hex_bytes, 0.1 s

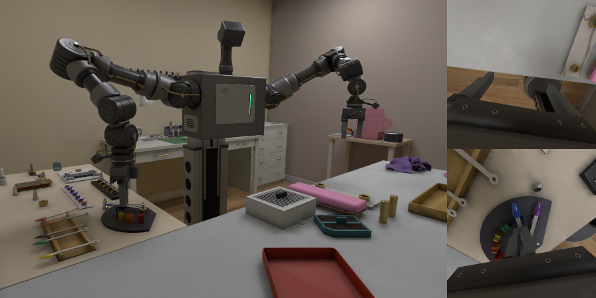R -304 322 824, 0 100 -3, -8 3 100, 6. L 571 153 1230, 0 100 0, -82 0 -58, 110. Base. Camera 365, 0 18 98, 100 -2 0

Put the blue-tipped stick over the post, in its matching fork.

80080080A800800800FF4800800800800800800000800800800
